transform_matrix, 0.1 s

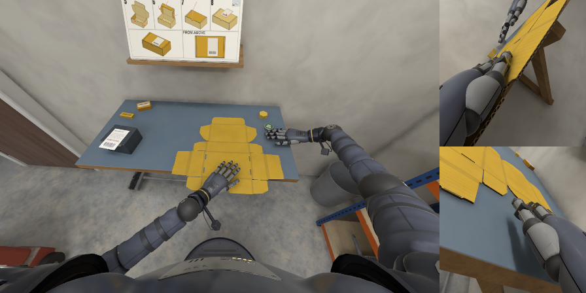R 603 -319 819, 11 33 -94, 30 89 35, 29, tips 55 104 74, 27 143 97, 4 153 102, -18 145 97, -40 121 88. L 408 -19 797, 46 -23 -86, -59 63 -49, 26, tips 55 -105 73, 27 -142 98, 6 -149 107, -18 -145 98, -40 -124 85. Base. Head 0 52. Camera 125 0 1431, 62 0 -79, 0 -100 0
right matrix: -0.947 0.302 0.111 0.603 0.321 0.888 0.330 -0.319 0.001 0.348 -0.937 0.819; gripper: 0.029; thumb: 0.055 0.104 0.074; index: 0.027 0.143 0.097; middle: 0.004 0.153 0.102; ring: -0.018 0.145 0.097; little: -0.040 0.121 0.088
left matrix: -0.657 -0.595 0.464 0.408 -0.738 0.635 -0.231 -0.019 -0.157 -0.493 -0.856 0.797; gripper: 0.026; thumb: 0.055 -0.105 0.073; index: 0.027 -0.142 0.098; middle: 0.006 -0.149 0.107; ring: -0.018 -0.145 0.098; little: -0.040 -0.124 0.085
base: 0.000 0.000 0.000
head: 0.000 0.906

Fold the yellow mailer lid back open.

right matrix: -0.947 0.302 0.110 0.603 0.321 0.888 0.330 -0.319 0.002 0.348 -0.938 0.818; middle: 0.005 0.153 0.102; ring: -0.018 0.144 0.098; little: -0.040 0.122 0.086
left matrix: -0.638 -0.545 0.544 0.413 -0.734 0.644 -0.216 -0.018 -0.232 -0.537 -0.811 0.788; gripper: 0.027; thumb: 0.058 -0.103 0.074; index: 0.028 -0.144 0.093; middle: 0.007 -0.145 0.111; little: -0.040 -0.124 0.084
head: 0.001 0.906
